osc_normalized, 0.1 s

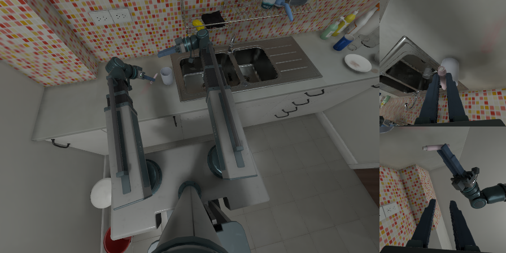R 656 17 1161, 4 97 -23, -92 13 38, 28. L 623 104 1026, 33 -50 -80, 58 78 -25, 12. Camera 18 -12 1653, 36 -8 -93, -21 -98 0

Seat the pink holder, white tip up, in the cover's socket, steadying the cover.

[0.002, -0.005, -0.002, 0.000, 0.000, 0.000, 0.30, 0.018, -0.001, 0.063, -0.075, -0.064, -0.107, 0.77]
